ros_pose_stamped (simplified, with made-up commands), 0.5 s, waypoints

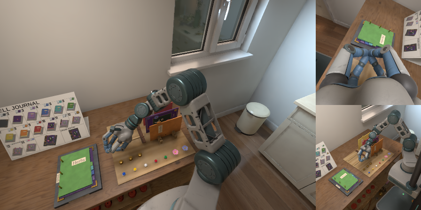R 437 240 165, -14 76 -63, 92 -14 -37, 3, tips 0 -11 153, 9 0 152, 0 10 153, -10 0 151. Base. Camera 18 135 797, 69 -24 -69, -33 -94 0
pose: {position: {x: 0.4371, y: 0.2399, z: 0.1645}, orientation: {x: -0.734, y: -0.527, z: -0.183, w: 0.387}}
gripper: {position: 0.0028}
thumb: {thumb_x: 0.0000, thumb_y: -0.0113, thumb_z: 0.1528}
index: {index_x: 0.0089, index_y: 0.0000, index_z: 0.1523}
middle: {middle_x: 0.0000, middle_y: 0.0104, middle_z: 0.1526}
ring: {ring_x: -0.0099, ring_y: 0.0000, ring_z: 0.1515}
base: {forward: 0.0000, left: 0.0000, turn_left: 0.000}

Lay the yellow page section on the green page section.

pose: {position: {x: 0.5257, y: 0.1651, z: 0.1891}, orientation: {x: -0.605, y: -0.752, z: -0.121, w: 0.232}}
gripper: {position: 0.0188}
thumb: {thumb_x: 0.0000, thumb_y: -0.0192, thumb_z: 0.1576}
index: {index_x: 0.0196, index_y: 0.0000, index_z: 0.1579}
middle: {middle_x: 0.0000, middle_y: 0.0192, middle_z: 0.1574}
ring: {ring_x: -0.0194, ring_y: 0.0000, ring_z: 0.1578}
